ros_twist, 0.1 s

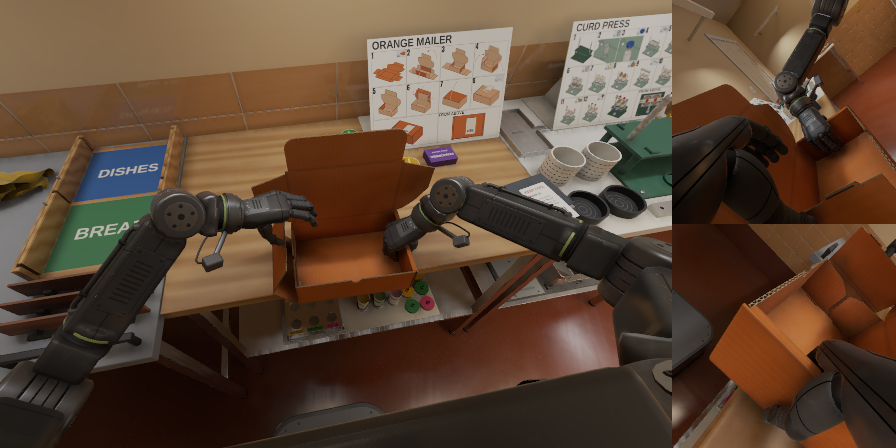R 443 -216 15, 1 -9 -100, -2 100 -9, 3, tips 15 27 104, 18 43 105, 5 43 104, -11 42 103, -23 41 92. L 452 5 161, 10 -42 -90, -17 89 -43, 64, tips 13 1 104, 18 -76 105, 3 -76 105, -11 -76 102, -23 -77 91. Base. Head -10 54. Camera 125 -13 624, 58 -10 -81, -17 -98 0

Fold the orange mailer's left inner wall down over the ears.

right_twist: {linear: {x: 0.000, y: 0.000, z: 0.000}, angular: {x: 0.00, y: 0.00, z: 0.00}}
right_gripper: {position: 0.000}
right_thumb: {thumb_x: 0.000, thumb_y: 0.000, thumb_z: 0.000}
right_index: {index_x: 0.000, index_y: 0.000, index_z: 0.000}
right_middle: {middle_x: -0.005, middle_y: 0.017, middle_z: 0.009}
right_ring: {ring_x: 0.005, ring_y: -0.012, ring_z: 0.001}
right_little: {little_x: 0.000, little_y: 0.000, little_z: 0.000}
left_twist: {linear: {x: -0.008, y: 0.214, z: -0.051}, angular: {x: -0.50, y: -0.12, z: 0.15}}
left_gripper: {position: 0.062}
left_thumb: {thumb_x: 0.002, thumb_y: -0.017, thumb_z: -0.001}
left_index: {index_x: 0.000, index_y: 0.000, index_z: 0.000}
left_middle: {middle_x: 0.000, middle_y: 0.000, middle_z: 0.000}
left_ring: {ring_x: 0.000, ring_y: 0.000, ring_z: 0.000}
left_little: {little_x: 0.000, little_y: 0.000, little_z: 0.000}
cmd_vel: {linear: {x: 0.000, y: 0.000}, angular: {z: 0.00}}
head: {pan: 0.00, tilt: 0.00}
